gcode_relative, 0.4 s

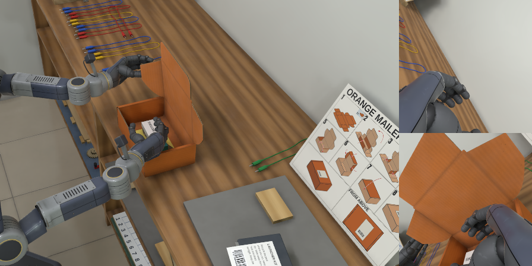R 547 -36 927, 15 98 -8, 99 -15 5, 52, tips 15 13 125, 21 80 126, 4 81 126, -12 81 122, -27 82 109. L 643 191 958, 92 -39 0, -39 -92 0, 50, tips 15 -15 124, 21 -80 125, 4 -80 125, -12 -81 122, -27 -83 109. Base. Camera 165 -1164 1925, 34 68 -65, 91 -41 4

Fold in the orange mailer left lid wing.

T1 G91 G1 X-0.2 Y-0.3 Z0.1 A0.0 B0.0 C0.0 S52.6
T1 M100 (little) -1.3 -0.4 -0.3
T2 G91 G1 X-6.9 Y-21.1 Z-0.5 A0.0 B0.2 C-3.9 S53.4
T2 M100 (thumb) -0.8 1.0 0.0
